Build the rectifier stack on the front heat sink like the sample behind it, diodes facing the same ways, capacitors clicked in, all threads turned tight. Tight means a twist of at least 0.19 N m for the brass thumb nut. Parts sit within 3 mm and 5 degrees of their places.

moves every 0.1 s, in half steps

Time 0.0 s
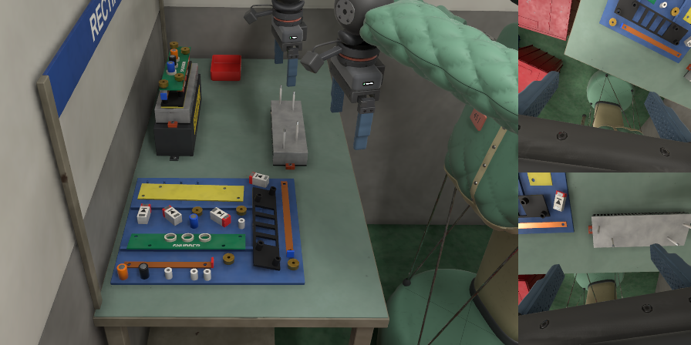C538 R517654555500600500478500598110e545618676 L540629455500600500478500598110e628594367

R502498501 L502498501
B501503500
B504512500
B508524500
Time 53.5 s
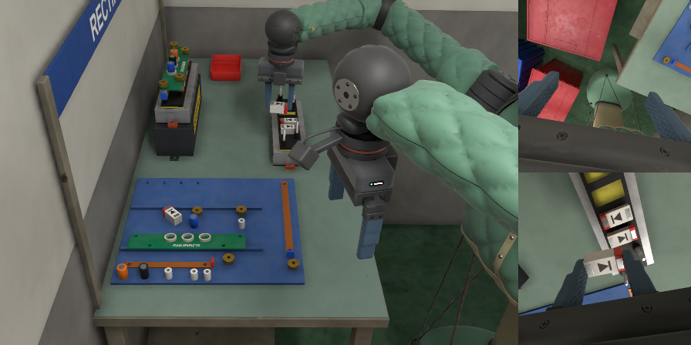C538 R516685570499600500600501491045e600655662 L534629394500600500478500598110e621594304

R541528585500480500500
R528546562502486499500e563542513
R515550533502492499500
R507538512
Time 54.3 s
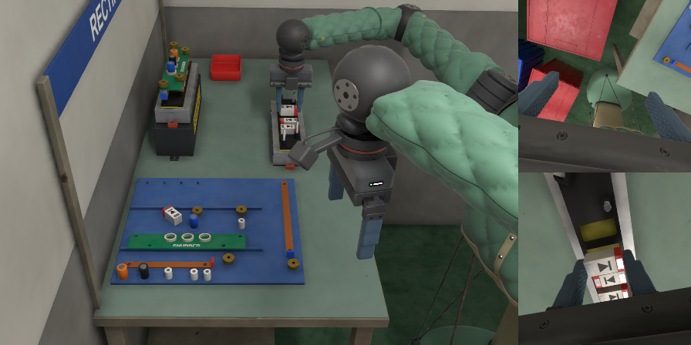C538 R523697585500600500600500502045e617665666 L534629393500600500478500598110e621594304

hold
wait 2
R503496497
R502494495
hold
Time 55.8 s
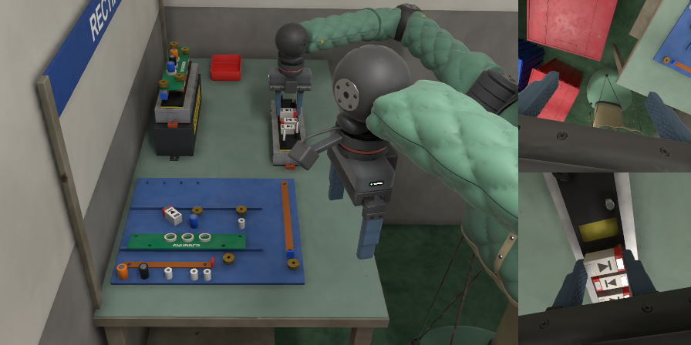C538 R522700584500600500600500503045e617664666 L534629393500600500478500598110e621594304

R502510499
R504508499
R504504499
R502502499
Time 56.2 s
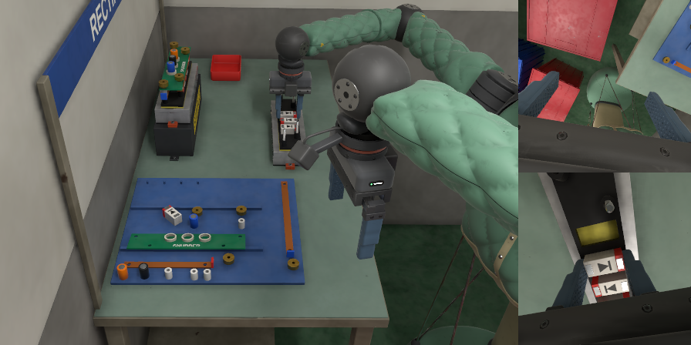C538 R522702584500600500600500502045e617665666 L534629394500600500478500598110e621594304

hold
hold
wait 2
R501498497500500500510
R501498497500500500506
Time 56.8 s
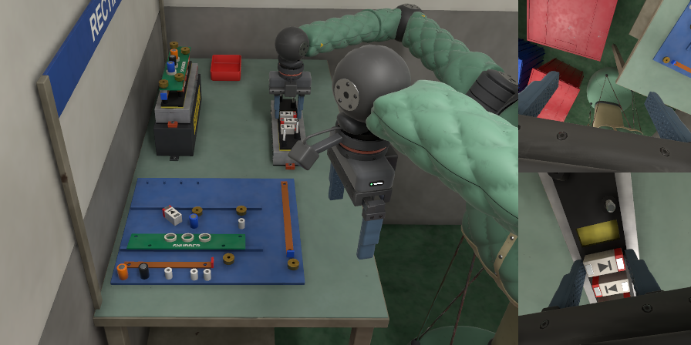C538 R522703584500600500600500503055e617664666 L534629394500600500478500598110e621594304

hold
hold
R504496499
hold
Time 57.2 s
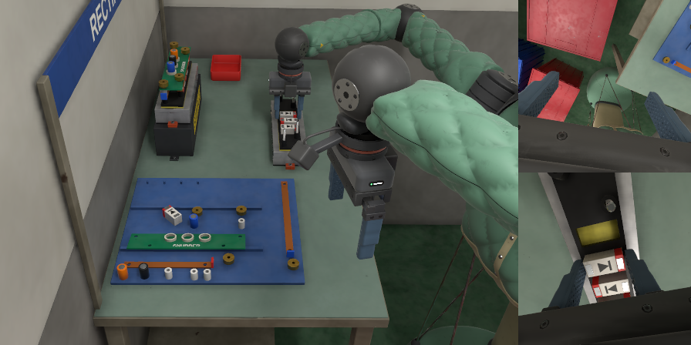C538 R522703584500600500600500502051e617664666 L534629393500600500478500598110e621594304

R502492499
R502482499
R500468496
R496458491500502500500
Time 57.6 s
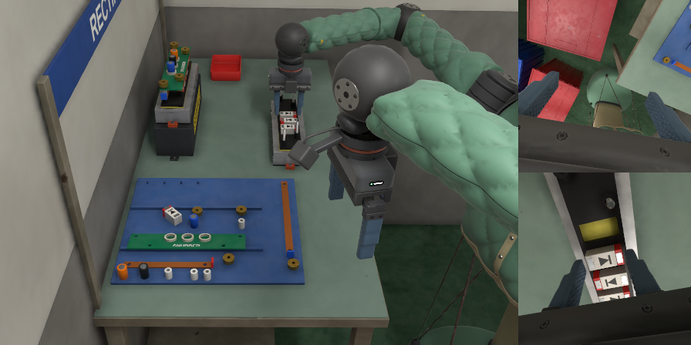C538 R522699584500600500600500502051e616664666 L534629394500600500478500598110e621594304

R486464475500508500500
R470478454500514500500
R450492429500518500500
R435498409500522500500
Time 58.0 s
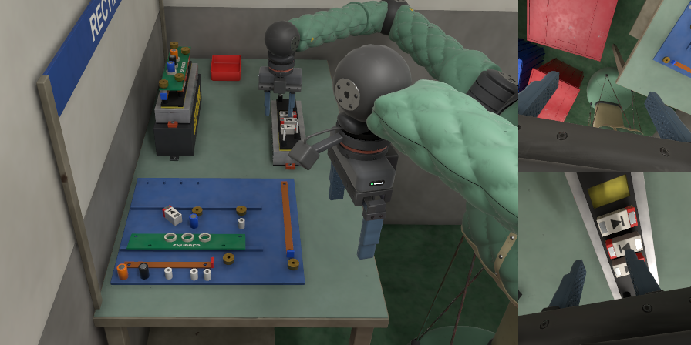C538 R514695572500600500600500491051e604658663 L534629393500600500478500598110e621594304

R429498398501524502505e373436452
R428496395501524502500e372436444
R426492396501524502500e372436433
R428496395500524500500e375442426
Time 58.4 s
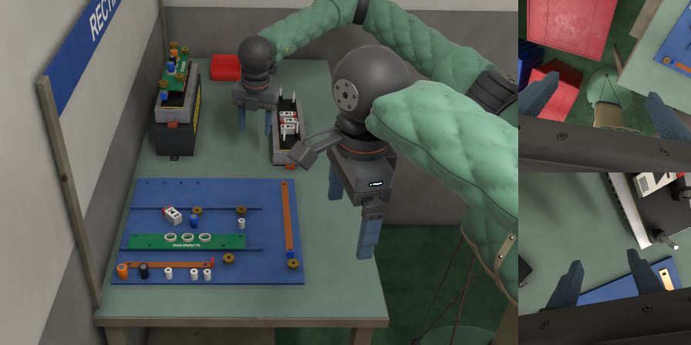C538 R500695553500600500597500476056e578645652 L534629393500600500478500598110e621594304

R425496394498526501500
R426496396499526503500
R425496394501526502500
R428496395500524500500e397466404
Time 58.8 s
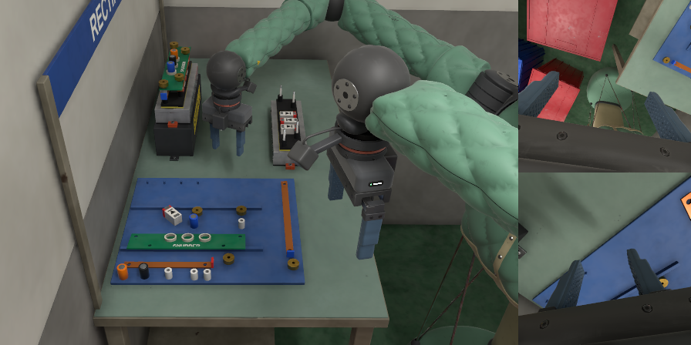C538 R481695528500600501590500456056e555635635 L534629394500600500478500598110e621594304

R425496392498524501500e401468397
R426494396499524503500e409476396
R426498396501524502500e411486390
R426504396501524502500e416490386
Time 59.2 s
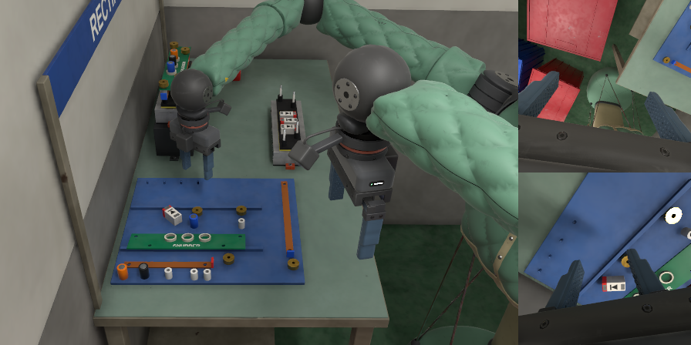C538 R465696506501600501580500440056e536629614 L534629393500600500478500598110e621594304

R434516405499524503500e428500395
R444532421499522503500e438512406
R460538447499516503500e457516431
R479528472e473516457
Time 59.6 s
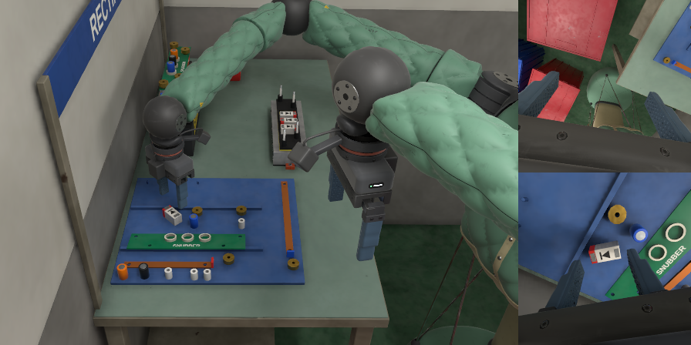C538 R454702490500600500571500430056e524629596 L534629393500600500478500598110e621594304

R492514490500504500500
R499504498500502500500
hold
R501498502
hold
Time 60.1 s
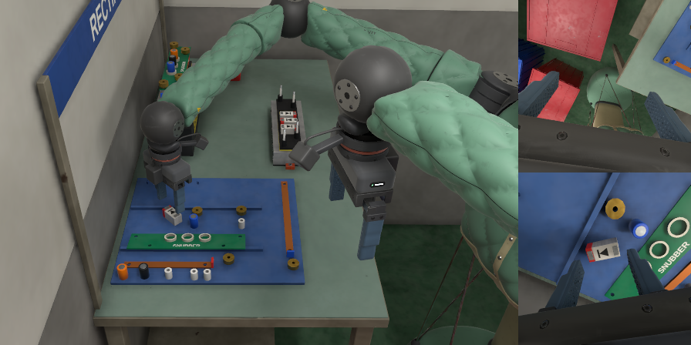C538 R453704489500600500571500429056e523630594 L534629393500600500478500598110e621594304

hold
hold
R502496506
hold
hold
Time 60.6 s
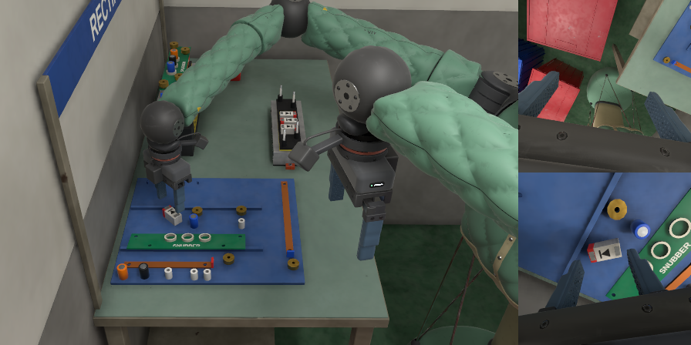C538 R453704490500600500571500429056e523630594 L534629393500600500478500598110e621594304

hold
R502502499
R502506499
R502516499
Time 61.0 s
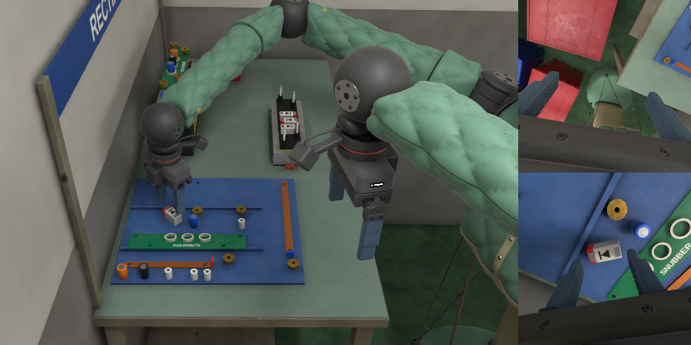C538 R453705490500600500571500429056e523631594 L534629393500600500478500598110e621594304

R503526501
R503532501
R503530501498500501500
R503520501
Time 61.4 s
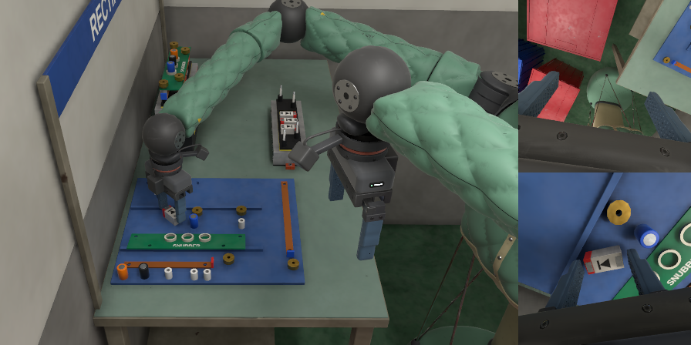C538 R453711490500600500571500429056e522634594 L534629393500600500478500598110e621594304

R501508502
hold
R502498499
R502498499500500500460
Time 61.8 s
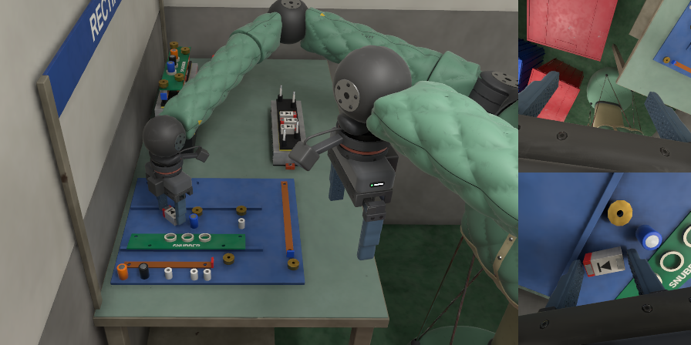C538 R453713490500600500571500429056e522635594 L534629393500600500478500598110e621594304

R503498501500500500460
R503498501500500500460
R503498501500500500490
R503498501500500500490
R503498501500500500490
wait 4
R503488501
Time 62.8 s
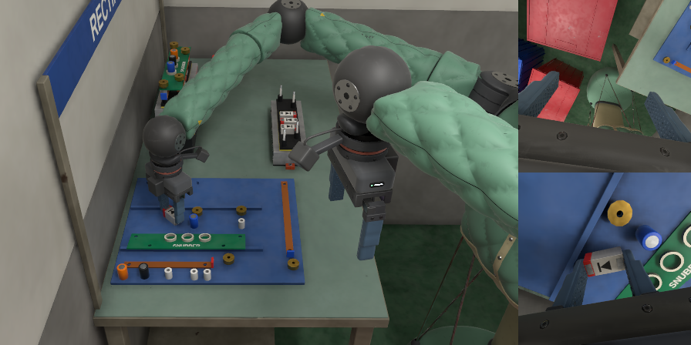C538 R453713490500600500571500429045e522635594 L534629393500600500478500598110e621594304

R503474501
R505448507500498500500
R512424515500496500500e508474505
R528410539500490500500e523466527
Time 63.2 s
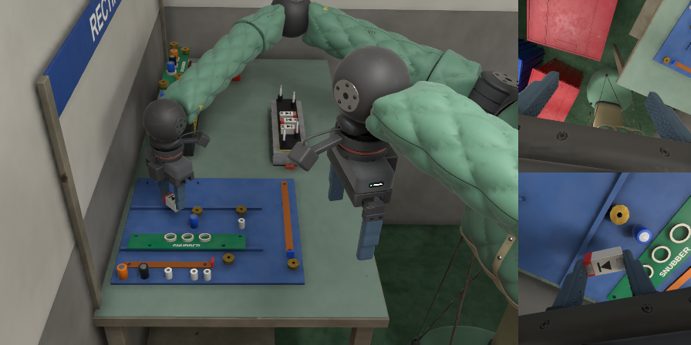C538 R455701492500600500572500431045e524631596 L534629393500600500478500598110e621594304

R546412564500484500500
R559438587500480500500
R569464602500478500500
R572484611502476499500
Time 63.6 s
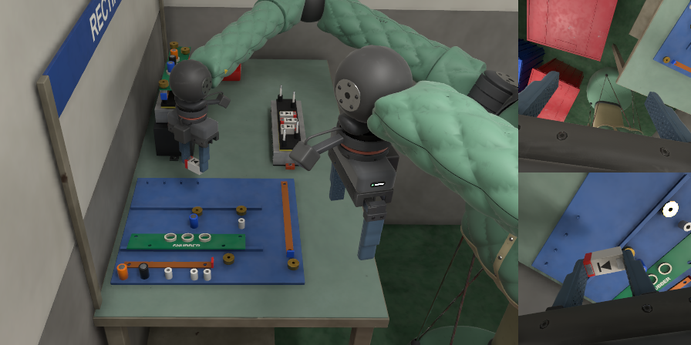C538 R467690511499600500582501443045e537628614 L534629393500600500478500598110e621594304

R574496611501476497500e574522592
R576500610501476497500
R575498608500476500500
R577498612500476500500
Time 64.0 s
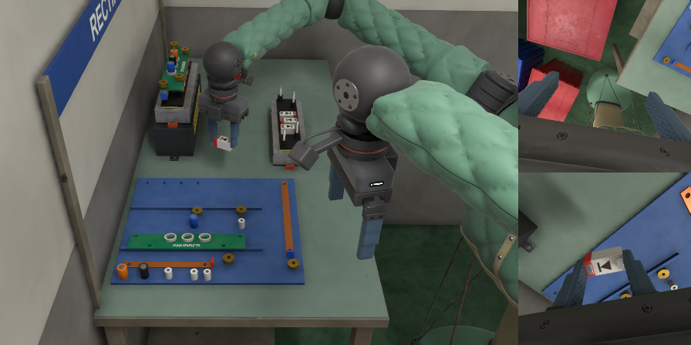C538 R483690534499600499591501458045e555634635 L534629393500600500478500598110e621594304

R577498612502476499500
R577498612501476497500e598542572
R575498606501476497500e600542565
R575498608502476499500e604550559
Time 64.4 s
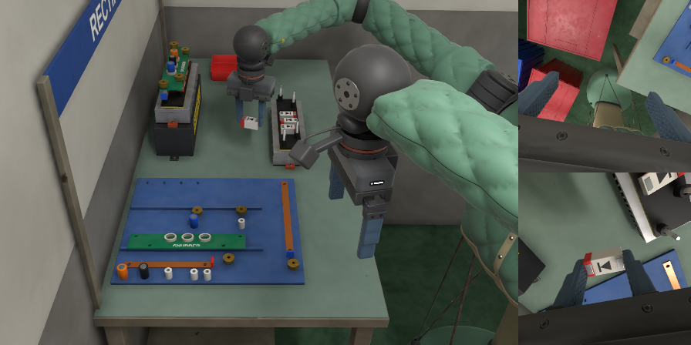C538 R499690558500600500597500475045e578644652 L534628394500600500478500598110e621594304

R579498611500476500500
R576498610500476500500
R575498608502476499500
R567498597502478499500
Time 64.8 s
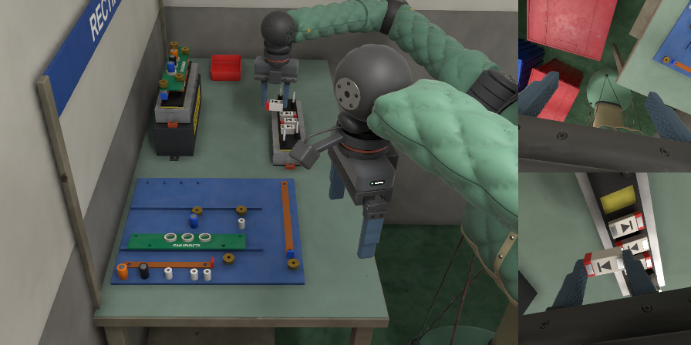C538 R514690581499600500600501492045e604657663 L534628394500600500478500598110e621594304

R561504586502480499500
R542518561501484497500
R526532535499490498500e538528505
R510530515500496500500
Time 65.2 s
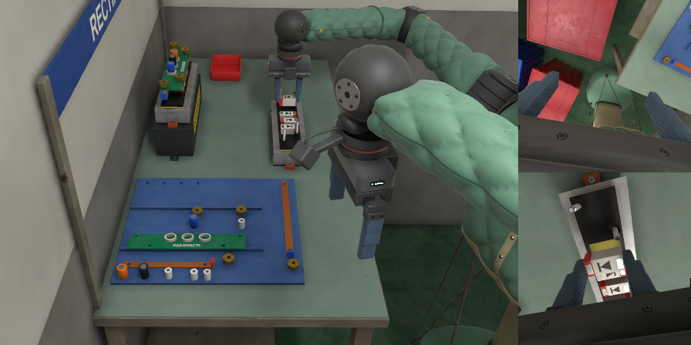C538 R522696593500600499600500502045e620666666 L534629393500600500478500598110e621594304

R504522505
hold
R503500497
hold
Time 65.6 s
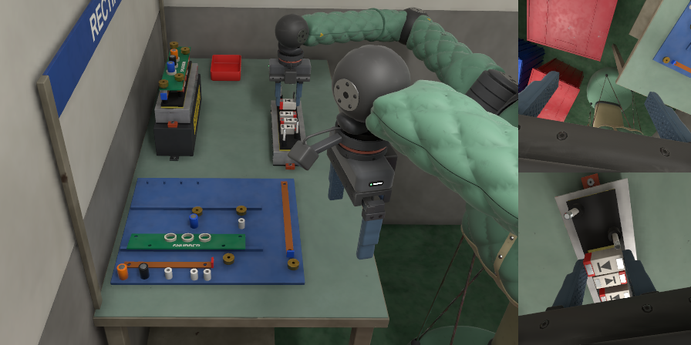C538 R522698593500600500600500502045e622668666 L534629393500600500478500598110e621594304

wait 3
R501496497
hold
hold
R503496497
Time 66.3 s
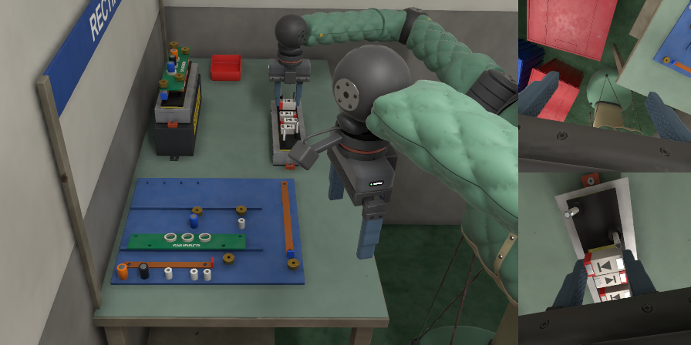C538 R522698593500600500600500502045e622667666 L534629394500600500478500598110e621594304

hold
hold
R501498497
R503500497
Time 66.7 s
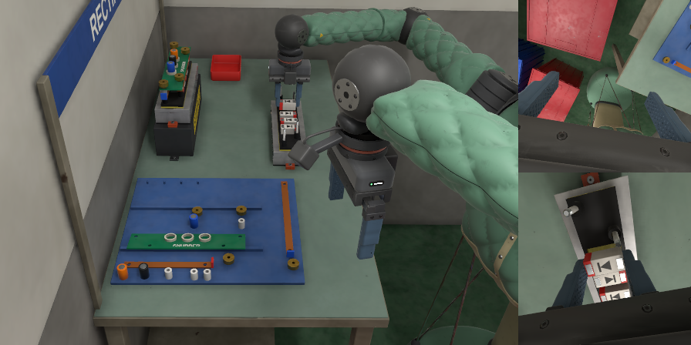C538 R522698593500600500600500502045e622667666 L534629393500600500478500598110e621594304

R503504497502500499500
R503506497
R503508497
R502508499
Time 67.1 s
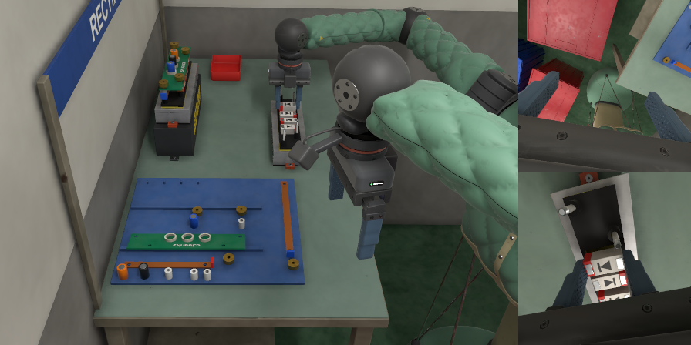C538 R522700592500600500600500502045e622667666 L534629393500600500478500598110e621594304

R502508499
R502508499
R504506499
R504502499
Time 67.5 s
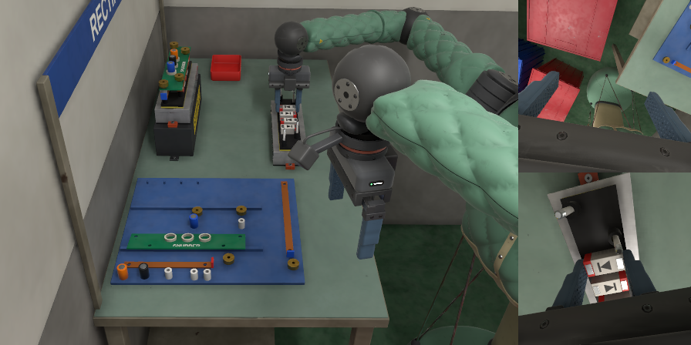C538 R522702592500600500600500502045e622667666 L534629394500600500478500598110e621594304

hold
R501498497
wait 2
R502498499500500500510
R502498499500500500506
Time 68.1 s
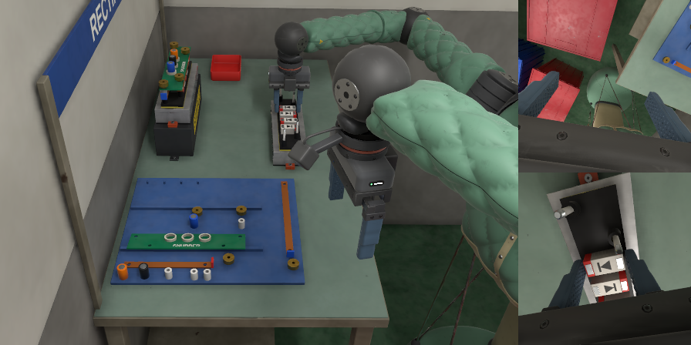C538 R522703592500600500600500502055e622667666 L534629393500600500478500598110e621594304

hold
hold
R504492499
R504484499
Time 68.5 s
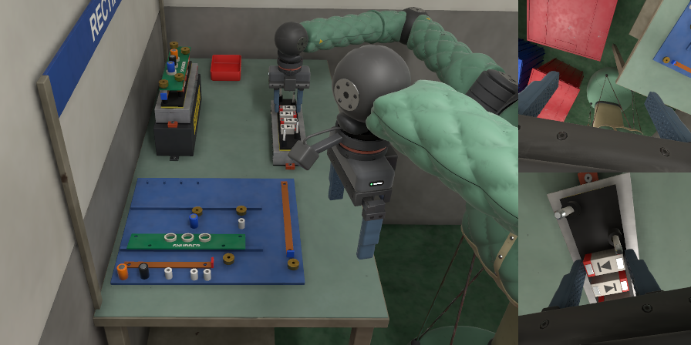C538 R522702592500600500600500502051e622667666 L534629393500600500478500598110e621594304

R502466495
R501442491
R501426474
R500428449
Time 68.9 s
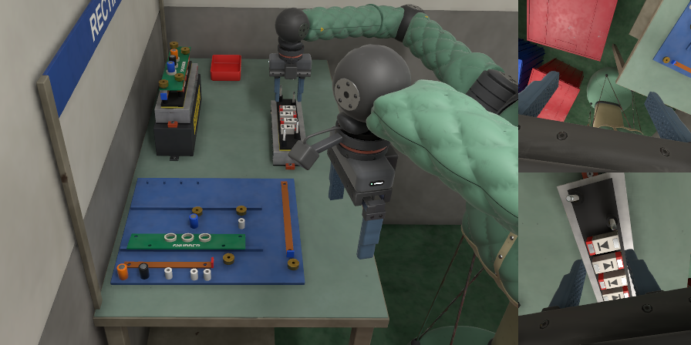C538 R522691589500600500600500502051e619665666 L534629394500600500478500598110e621594304

R500446421
R499470396
R499488380500500500477
R500496376e402444469
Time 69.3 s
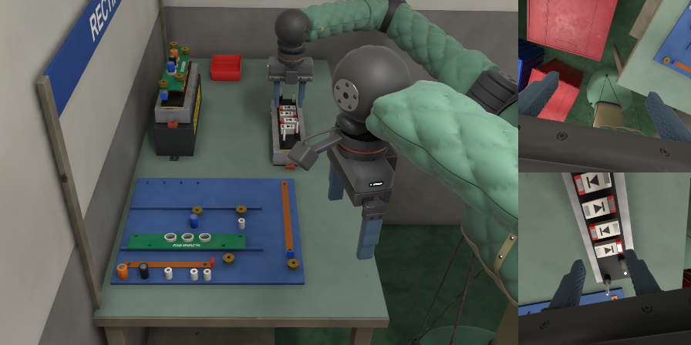C538 R521685566500600501600500502050e602656662 L534629393500600500478500598110e621594304

R501496373e395438461
R500494376498500501500e394438453
R500498371e388438442
R499498374e390438435
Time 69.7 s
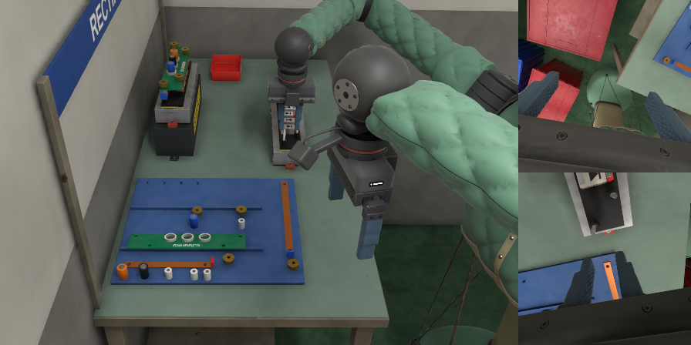C538 R521685540500600500600500502028e580643653 L534629393500600500478500598110e621594304

R499502374e389444427
R499514374e390448418
R498532377e391458411
R497552379e393472404
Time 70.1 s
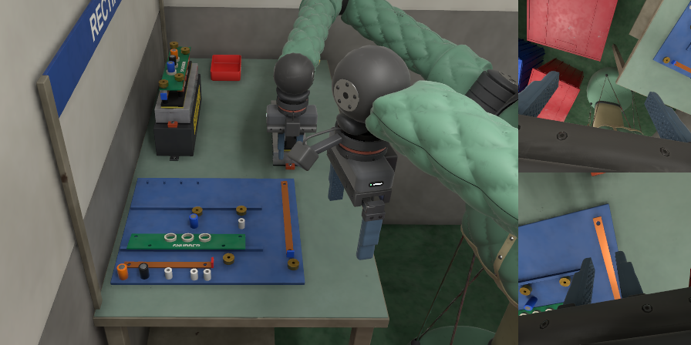C538 R520690513500600500600500502028e558632637 L534629393500600500478500598110e621594304

R499564385e397488404
R500564404e413500413
R499550436e440508439
R502530465e465508464
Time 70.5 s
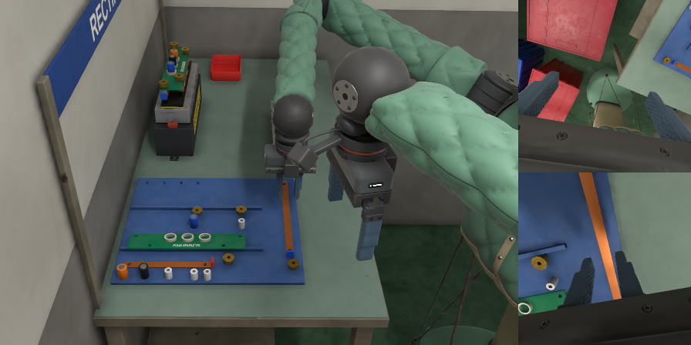C538 R520702496500600501600500502028e541630619 L534629393500600500478500598110e621594304

R503512486
R501502497
R500498500
hold
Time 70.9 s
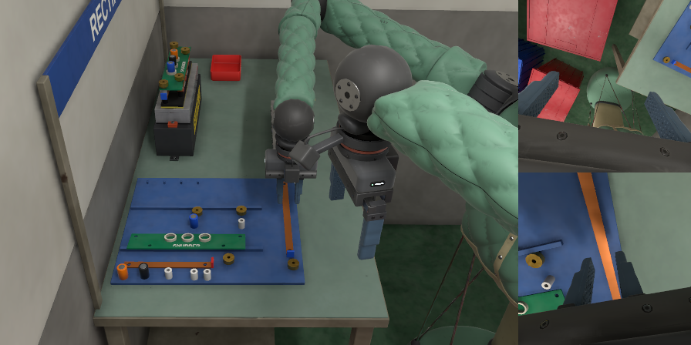C538 R520704494500600500600500502028e539630617 L534629393500600500478500598110e621594304

hold
hold
hold
R503498503
hold
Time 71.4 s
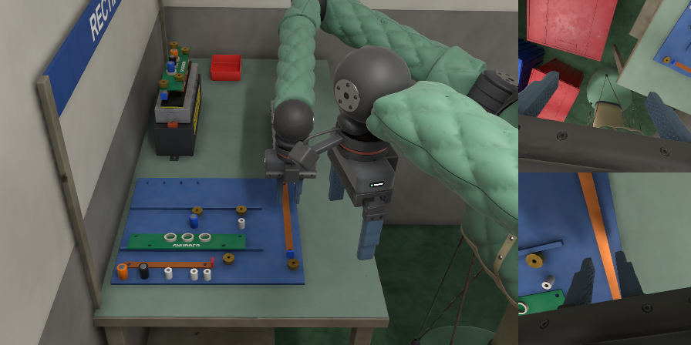C538 R520704494500600500600500502028e539630618 L534629393500600500478500598110e621594304

hold
hold
R500498500
R500502500
R500512500
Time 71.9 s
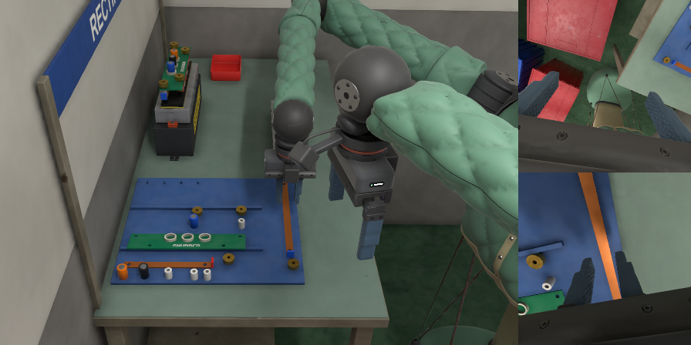C538 R520704495500600500600500502028e539631618 L534629393500600500478500598110e621594304

R500524500
R500532500
R502536499
R502532499
